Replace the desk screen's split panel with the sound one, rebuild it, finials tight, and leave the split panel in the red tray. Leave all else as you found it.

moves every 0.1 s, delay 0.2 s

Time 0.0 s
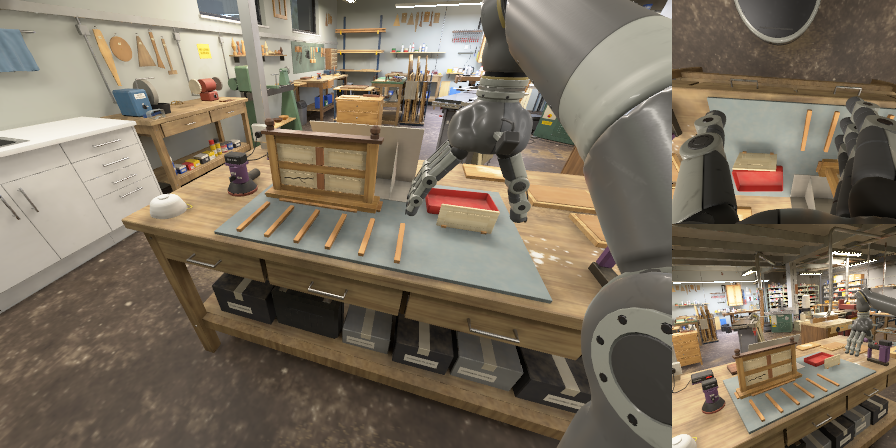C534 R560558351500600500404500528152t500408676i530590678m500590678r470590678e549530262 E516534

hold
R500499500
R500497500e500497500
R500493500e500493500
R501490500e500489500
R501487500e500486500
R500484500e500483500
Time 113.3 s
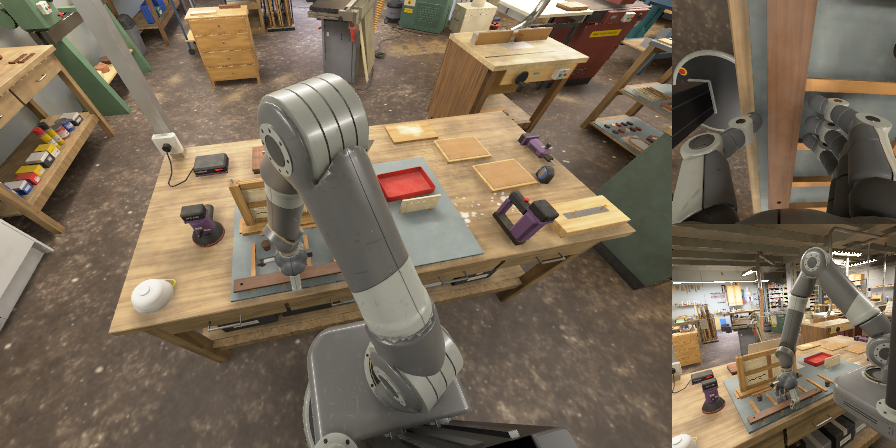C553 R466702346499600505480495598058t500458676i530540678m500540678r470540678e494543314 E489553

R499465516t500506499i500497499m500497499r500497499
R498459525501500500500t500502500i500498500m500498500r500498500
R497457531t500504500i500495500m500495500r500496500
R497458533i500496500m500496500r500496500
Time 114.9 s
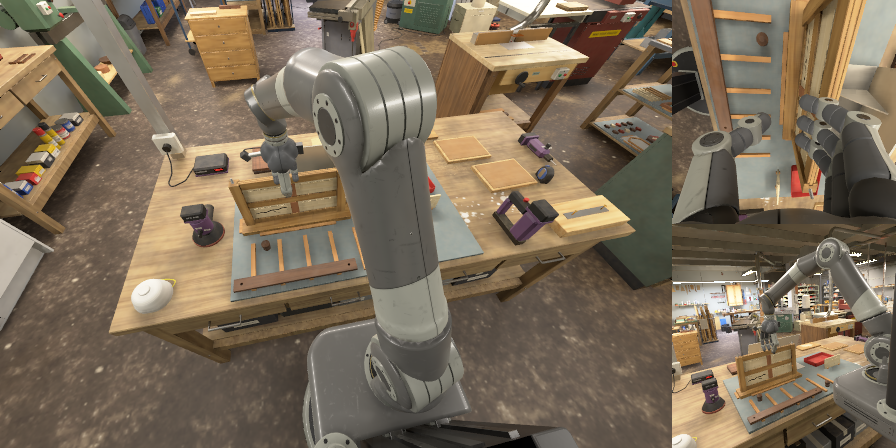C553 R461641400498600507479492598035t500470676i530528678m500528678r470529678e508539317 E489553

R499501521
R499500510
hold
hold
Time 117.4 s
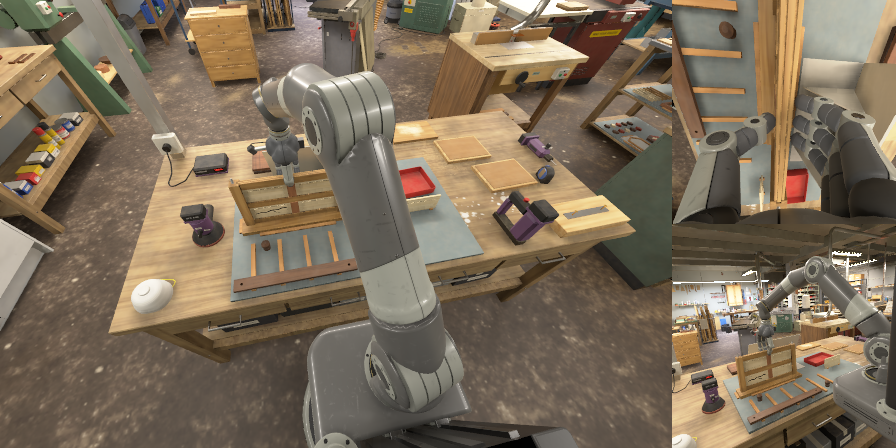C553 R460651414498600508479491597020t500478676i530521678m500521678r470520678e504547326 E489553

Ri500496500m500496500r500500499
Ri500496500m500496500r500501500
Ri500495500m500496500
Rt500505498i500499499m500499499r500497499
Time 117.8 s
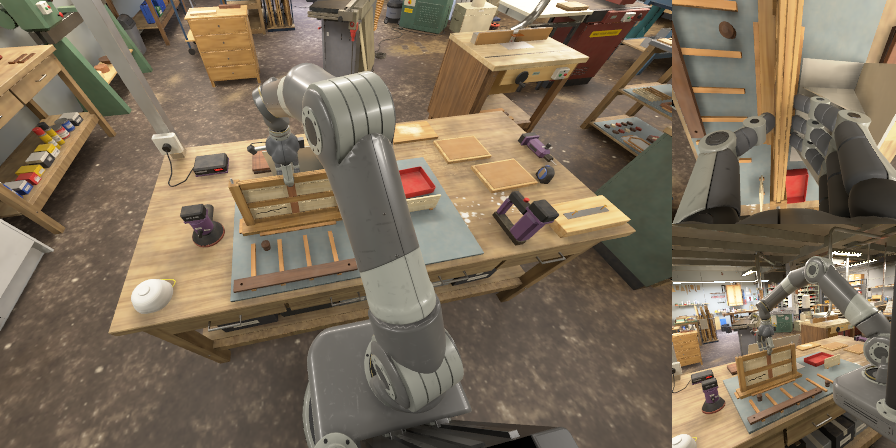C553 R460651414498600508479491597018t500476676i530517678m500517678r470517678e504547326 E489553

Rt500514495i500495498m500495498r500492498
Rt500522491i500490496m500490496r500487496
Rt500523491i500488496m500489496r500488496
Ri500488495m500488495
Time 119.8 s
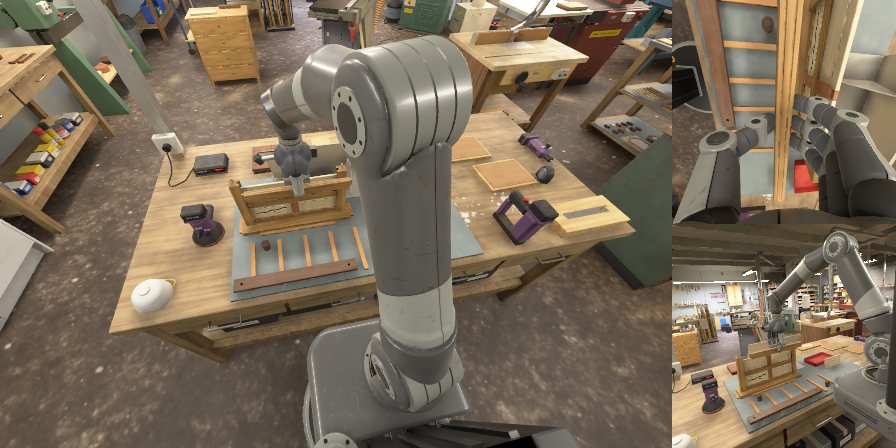C553 R473645389498600509479491597014t500479675i530516678m500516677r470516678e515531305 E489553

R513545481
R514545481
R514545481
R513545481
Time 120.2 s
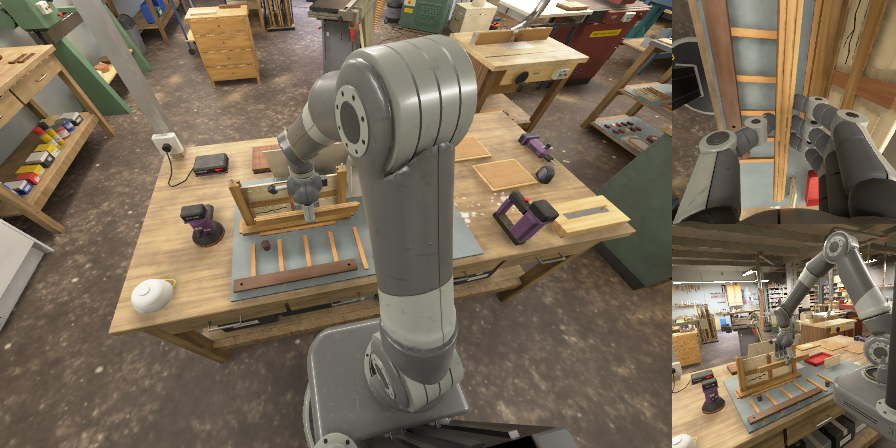C553 R480665380498600508479491597014t500479675i530516678m500516677r470516678e515532307 E489553

R513545481
R513544482
R511542484
R507536490
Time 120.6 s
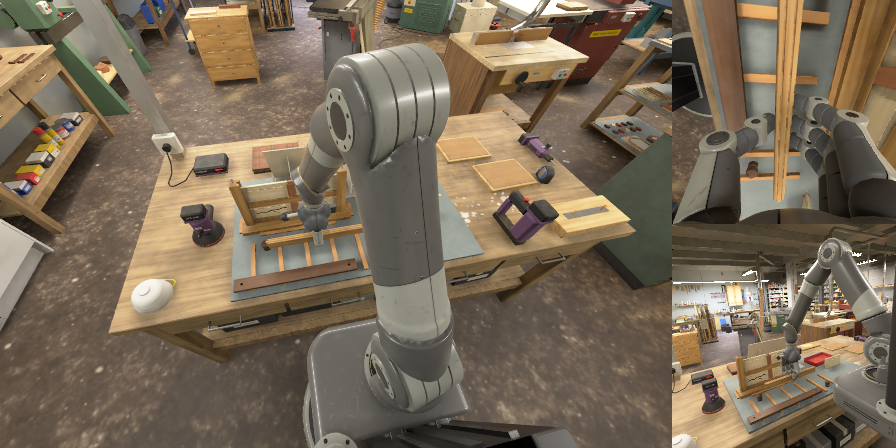C553 R485683373498600508479491597014t500479675i530516678m500516677r470516678e513535312 E489553

R502528496
R500518499
R500510500t500516494i500491497m500491497r500491497
R501504500t500506498i500497499m500497499r500497499
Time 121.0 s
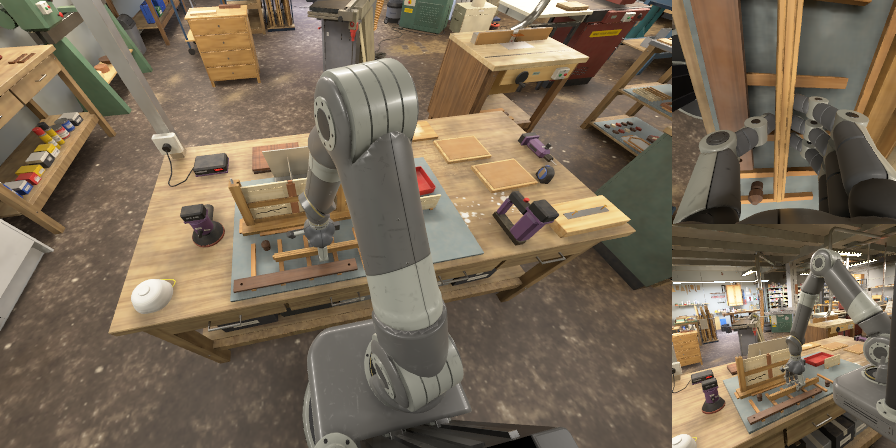C553 R487698369498600508479492597014t500478675i530516678m500516677r470516678e508542322 E489553

Rt500499500i500501500m500501500r500501500
Rt500498500i500502500m500502500r500502500
Rt500497500i500503500m500503500r500503500
Rt500496500i500504500m500504500r500504500
Rt500491500i500510500m500510500r500510500
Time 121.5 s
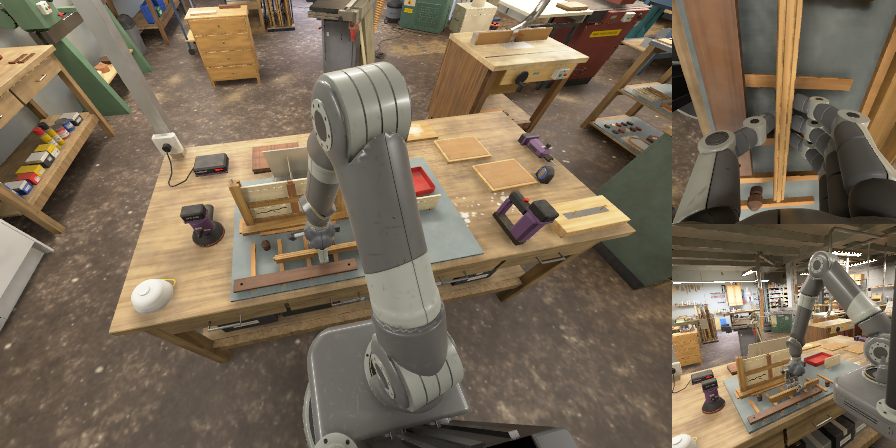C553 R487699369498600508479491597018t500476676i530518678m500518678r470518678e508543322 E489553

Rt500494500
Rr500507500
Rt500499500
hold
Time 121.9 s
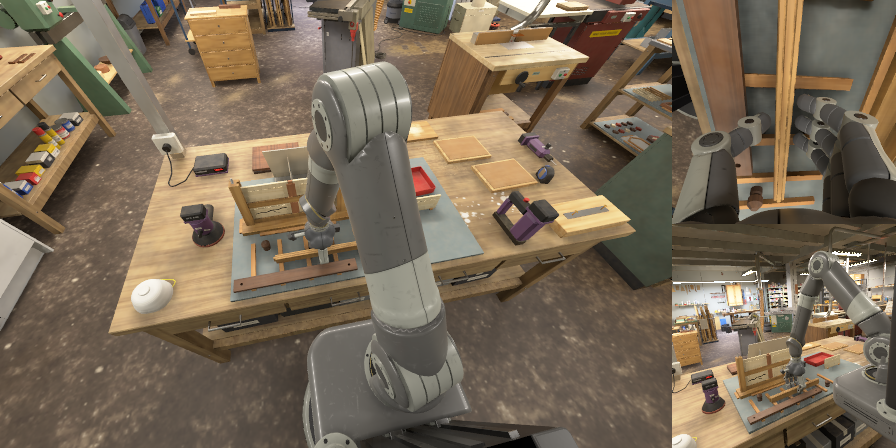C553 R487699369498600508479491597034t500469676i530527678m500527678r470527678e508543323 E489553

hold
R500494500
R500485500
R500473503
R499463508t500503500i500498500m500498500r500498500
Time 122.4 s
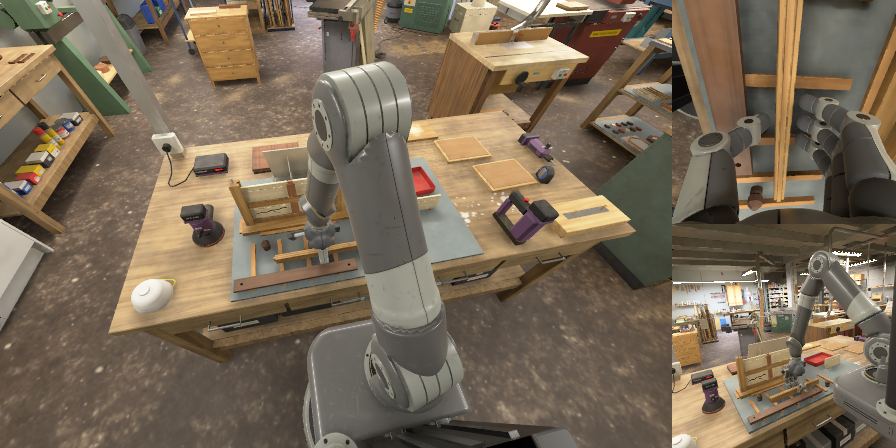C553 R487698369498600508479491597036t500469676i530528678m500528678r470528678e509541320 E489553

R498458515500500500500t500504499
R498456521t500502500
R498455525500500500500t500505499i500498500m500498500r500498500
R498455525501500500500t500499500i500501500m500501500r500501500
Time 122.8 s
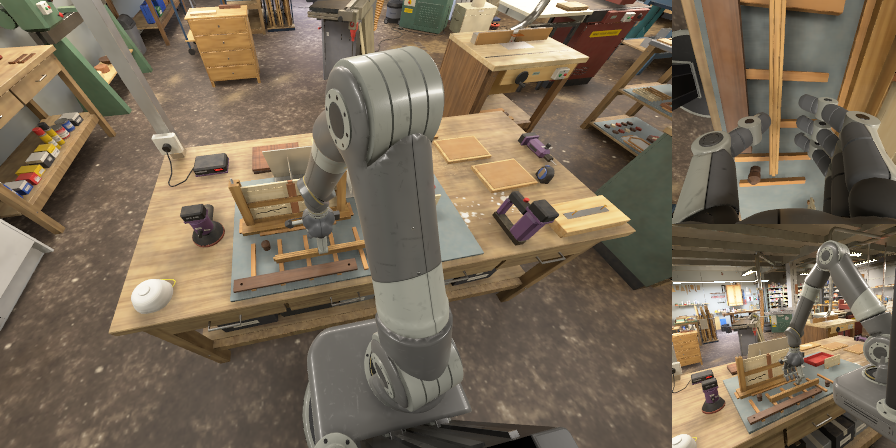C553 R487681374498600509480491597032t500471675i530527678m500527678r470527678e515534312 E489553

R497456524t500504499i500498499m500498499r500498499
R498456525t500499500i500500501m500500501r500500501
R498459530t500499501i500500501
R497464535i500501501m500501501r500501501
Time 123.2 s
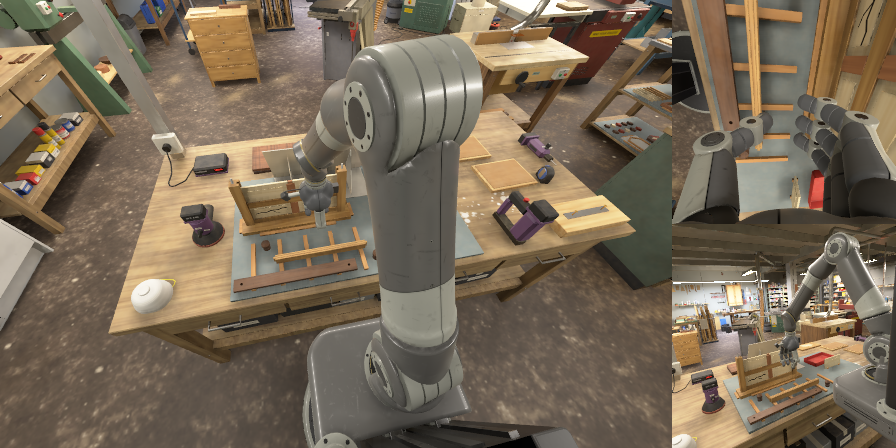C553 R485661385498599510479490597029t500473675i530526677m500526677r470526677e518531307 E489553

R495476541501500500500
R495487546
R496496546
R496500542
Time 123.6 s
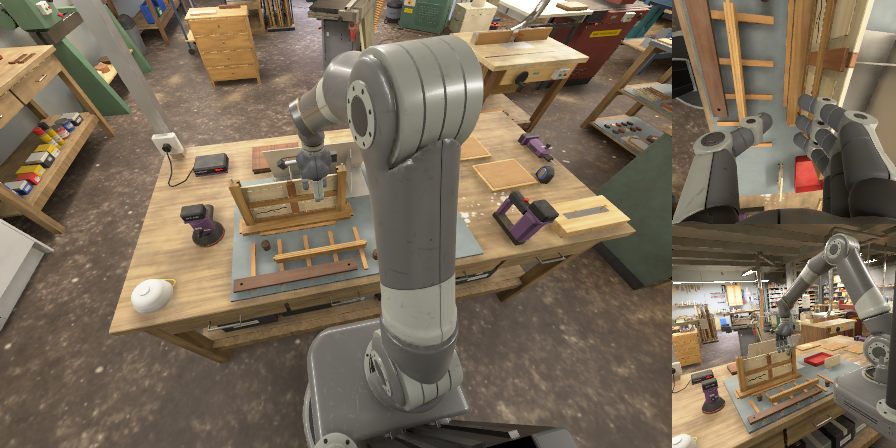C553 R484648398498599510480489597031t500472676i530526679m500526678r470526679e517533310 E489553

R497502531
R498501519
R499500509
hold
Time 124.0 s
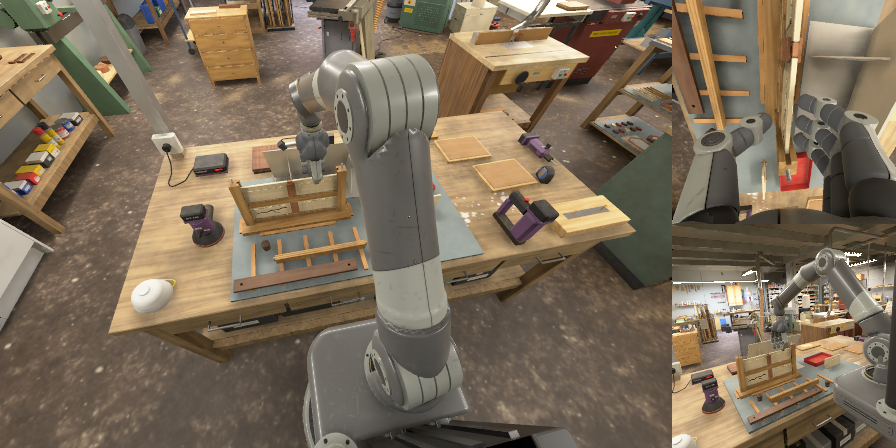C553 R483647416498599510480490597031t500472676i530526679m500526678r470526679e514541322 E489553

hold
hold
hold
R500507500
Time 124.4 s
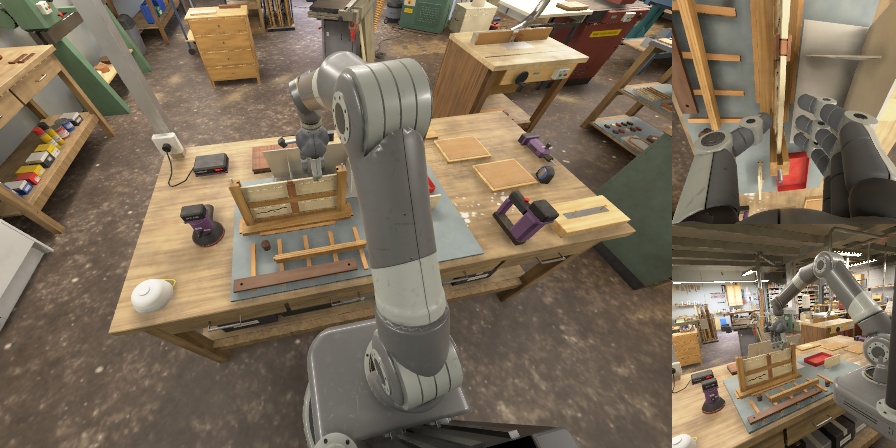C553 R482647418498599511480489597031t500472676i530526679m500526678r470526679e514542324 E489553

R500515499
R500523499
R500526499
R500522500
